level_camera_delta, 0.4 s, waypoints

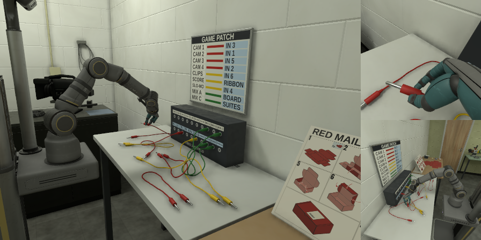R -181 355 1362, -51 83 23, 62 17 77, 5, tips 13 26 104, 14 48 105, 5 38 53. Base. Camera 459, 0 24 97, 100 -1 0

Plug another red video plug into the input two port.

R531492491495547504495t501510497i501490497m500499500 B500500500
